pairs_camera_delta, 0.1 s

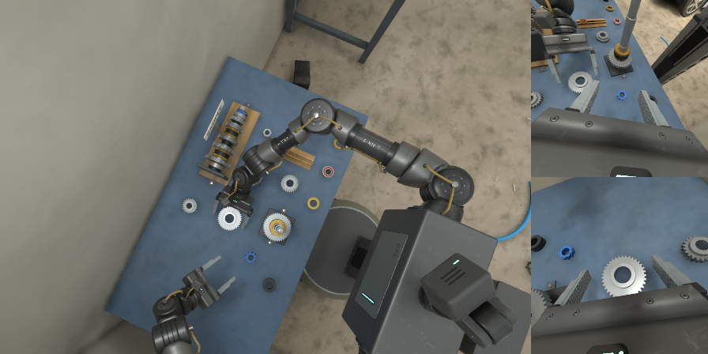R -134 151 1167, -35 75 56, -89 -45 5, 108. L -130 292 996, 62 -37 69, 59 80 -9, 69. Camera 1231, 0 -11 -99

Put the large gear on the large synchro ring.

R: position x=-1 y=+0 z=+5 rotation rx=+0.1 ry=+0.0 rz=+0.1 | L: position x=+0 y=+0 z=+0
